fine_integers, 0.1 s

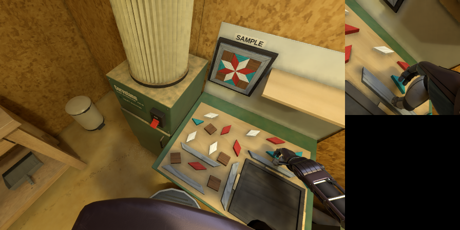R 415 -419 93, -1 0 -100, 95 -30 -1, 33, tips 12 17 104, 20 63 105, 5 63 105, -8 34 55, -18 33 50. Base. Head 13 56. Camera 119 12 760, 54 12 -83, 22 -98 0
41531,-41908,9263,-25334,-18509,61,3293,1220,1705,10427,2016,6259,10492,520,6256,10512,-845,3360,5546,-1794,3298,5013,0,0,0,2219,9806

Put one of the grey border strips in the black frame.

41795,-43500,5905,-25646,-18212,54,3468,1220,1547,10438,2032,6332,10483,517,6314,10521,-847,3363,5557,-1769,3303,5031,0,11,1,2219,9806
